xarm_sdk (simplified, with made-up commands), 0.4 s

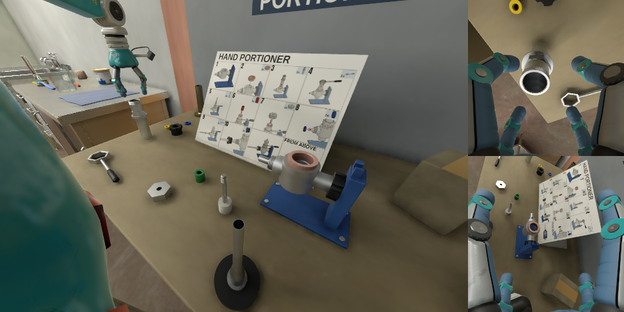R 333 -82 1409, 17 83 -53, 94 -29 -16, 126, tips 0 -73 123, 72 0 123, 0 72 123, -72 0 123. L 319 748 1103, 0 0 -100, 47 -89 0, 75, tips 0 44 123, 45 0 123, 0 -44 123, -45 0 123. Base. Head 44 35. Camera 139 62 1239, 59 57 -58, 70 -72 0
right.set_servo_cartesian([332.7, -82.2, 1408.6, -163.5, -56.3, 59.0])
right.set_gripper_position(850)
right.move_thumb(0.0, -72.6, 123.2)
right.move_index(72.4, 0.0, 123.3)
right.move_middle(0.0, 72.4, 123.3)
right.move_ring(-72.4, 0.0, 123.3)
left.set_servo_cartesian([319.1, 748.4, 1103.4, 179.9, 0.0, 27.7])
left.set_gripper_position(505)
left.move_thumb(0.0, 43.9, 123.4)
left.move_index(44.7, 0.0, 122.9)
left.move_middle(0.0, -44.4, 123.0)
left.move_ring(-44.6, 0.0, 123.2)
base.move(0.0, 0.0, 0.0)
head.move(44.3, 35.1)

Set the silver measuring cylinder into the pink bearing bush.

right.set_servo_cartesian([332.8, -82.5, 1408.5, -163.5, -56.3, 59.0])
left.set_servo_cartesian([315.0, 766.2, 1103.2, 180.2, 0.7, 27.7])
left.set_gripper_position(502)
left.move_thumb(0.0, 43.7, 123.4)
left.move_middle(0.0, -44.8, 123.0)
left.move_ring(-44.3, 0.0, 123.2)
base.move(0.1, 0.0, 0.0)
